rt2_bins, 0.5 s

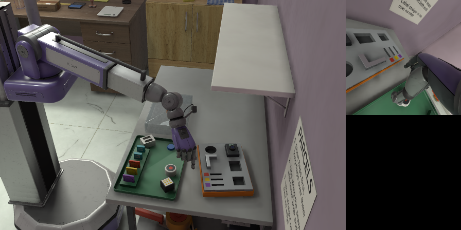R 699 -277 80, 0 0 -100, 53 -85 0, 49, tips 15 1 122, 15 94 121, 6 37 87, -8 31 78, -18 32 69. Base. Camera 768 -1238 997, -10 80 -59, 99 13 0

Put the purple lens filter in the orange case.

0 72 105 131 130 127 199 122 128 128 128 128 128 128 128 128 128 128 128 128 128 128 128 128 128 128
